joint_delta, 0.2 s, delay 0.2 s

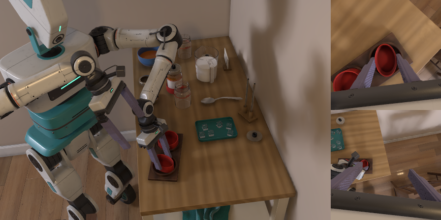R joints 127 26 -96 90 -73 80 -140, 518 -51 372, 38 18 -90, 43 -91 0, 128. L joints 102 24 -119 105 -102 63 -89, 482 95 48, 26 2 -97, 10 -100 1, 57. Torso joints 350. Base. Camera 1151 -548 1163, -52 53 -67, 76 64 -8

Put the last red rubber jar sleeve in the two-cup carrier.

L496499498500494497504540 B500500500
